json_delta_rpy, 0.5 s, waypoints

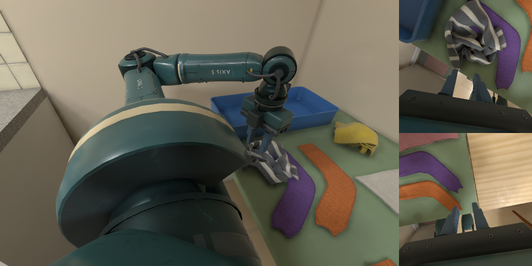R 388 -201 202, -1 0 -100, 0 -100 0, 30. L 299 407 113, 0 3 -100, 33 -94 -3, 35. Base. Head 75 38. Camera 52 83 445, 21 76 -62, 97 -26 0

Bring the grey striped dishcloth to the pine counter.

{"right": {"position": {"x": -0.1, "y": -0.1, "z": 0.0}}, "left": {"position": {"x": -19.6, "y": -3.2, "z": -28.4}, "rotation": {"roll": 2.3, "pitch": -5.3, "yaw": 26.8}, "grip": 0.35}, "head": {"pan": -0.1, "tilt": 0.0}}
